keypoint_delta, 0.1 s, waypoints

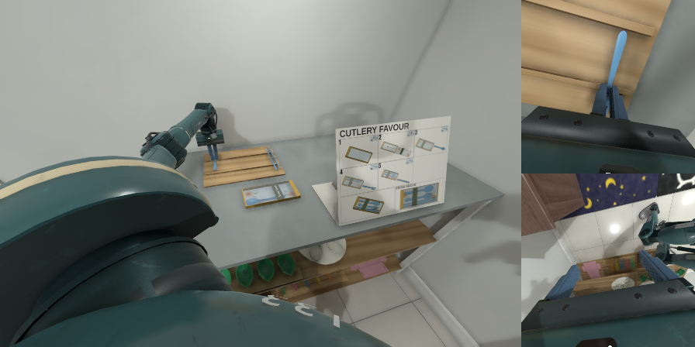R 521 319 -244, -5 98 17, -96 -1 -27, 107. L -214 457 663, 2 100 -5, -97 0 -24, 8. Base. Head 45 40. Camera 485, 0 64 77, 100 0 0

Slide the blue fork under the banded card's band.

R501500499 L504465506510500498494500498 B500500500 E497500
